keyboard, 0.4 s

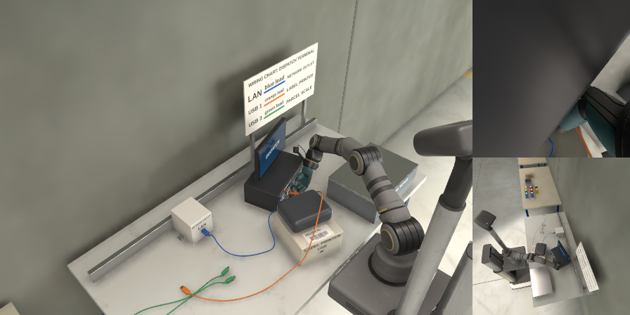R 172 1177 1193, -75 23 -62, 33 94 -4, 1, tips 5 37 101, 18 48 106, 9 52 106. Base. Camera 1219, -3 64 77, 100 4 0

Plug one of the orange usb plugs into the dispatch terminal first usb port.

> a2 f1 s5 e4 x1
